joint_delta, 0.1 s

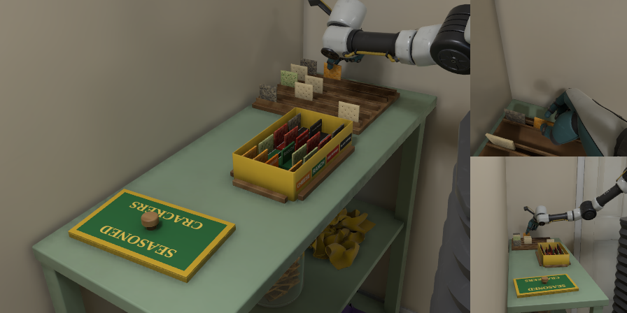R joints 27 40 47 -8 -60 109, 448 -729 66, 40 -19 -90, -37 -93 4, 4, tips 15 33 124, 16 61 125, 6 44 74, -10 40 66, -21 39 59. Torso joints 428. Base. Camera 186 629 589, 33 -80 -50, -93 -35 -5

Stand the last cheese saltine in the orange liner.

R504495486491512504501t500500500i500500500m500500500r500500500l500500500 B500500500
